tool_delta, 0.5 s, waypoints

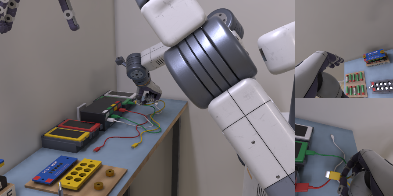R -15 472 1317, -20 96 18, 68 1 73, 0, tips 17 37 107, 19 52 108, 7 44 66, -10 42 59, -21 41 53. L -188 77 637, 0 100 0, 100 0 4, 96, tips 15 12 123, 21 -106 124, 4 -106 125, -13 -107 122, -28 -104 102. Base. Camera 1337, 0 32 95, 100 0 0

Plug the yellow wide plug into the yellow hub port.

R509440537509501467500t501505498i501497498m500500500r500500500l500500500 B500500500
